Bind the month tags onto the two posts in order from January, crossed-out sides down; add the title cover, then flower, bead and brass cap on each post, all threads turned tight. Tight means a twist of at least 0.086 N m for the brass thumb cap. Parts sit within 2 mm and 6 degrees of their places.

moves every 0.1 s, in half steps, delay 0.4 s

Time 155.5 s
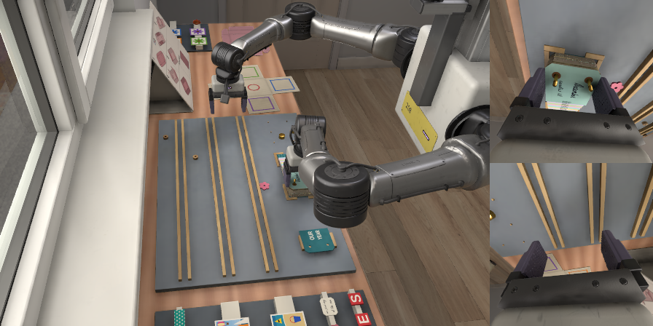C542 R494700537500600500401500488088e551650595 L547714470500600500401500487075e549645392

hold
L500496500
L500470494
L501440486
L504444449
L508470411
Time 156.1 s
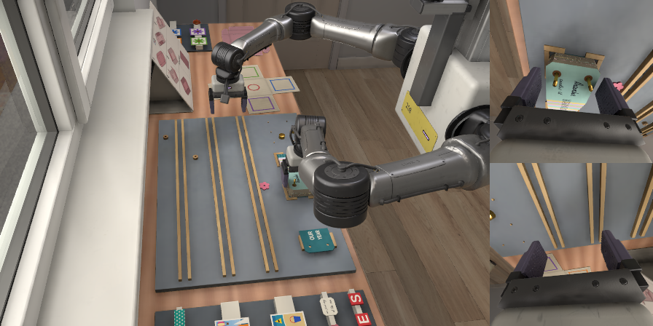C542 R494700537500600500401500488088e551650595 L547714470500600500401500487088e549645392

L513490386500498500500e561486393
L515498382e571490392
L512500385499498498500
L512506387499498498500
L511520396
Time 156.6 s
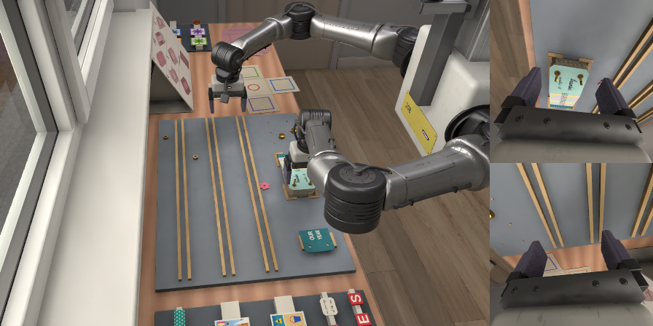C542 R493700537500600500401500488088e551650595 L548704458500600500401500487088e558639375

L512532409500498500500
L508538435
L504534462
L500520484
L499508496
